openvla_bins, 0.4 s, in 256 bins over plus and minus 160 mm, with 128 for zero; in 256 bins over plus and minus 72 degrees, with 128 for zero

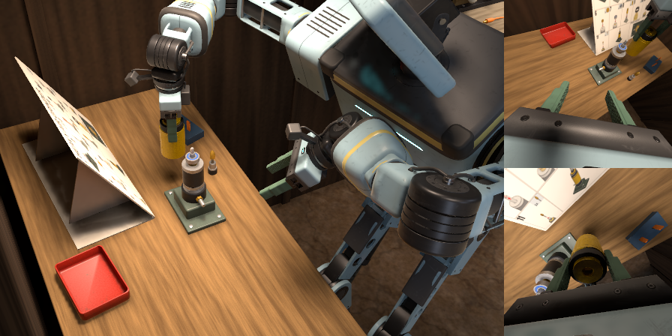R -190 -96 1427, -4 73 68, -12 -68 72, 59. L 38 25 1225, -73 40 56, 20 -66 73, 68. Base. Camera 1078, 4 -73 -68

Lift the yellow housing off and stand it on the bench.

123 167 170 127 134 133 113 128 128 128 128 128 128 158 128 128 128
